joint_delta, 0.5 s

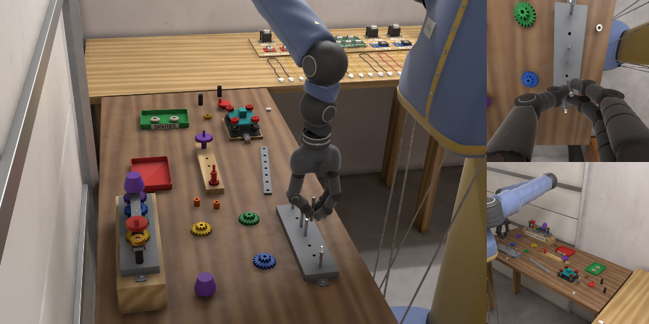R joints 102 -4 -108 111 -69 8 23, 505 209 129, -5 -4 -100, -100 -1 5, 0, tips 0 -8 177, 15 13 178, -15 8 176. Torso joints 795. Base. Camera 883 1310 915, -17 -85 -50, -98 18 2

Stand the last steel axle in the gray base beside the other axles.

R464490473483515462492501t500506497i500492497m500500500 B500500500
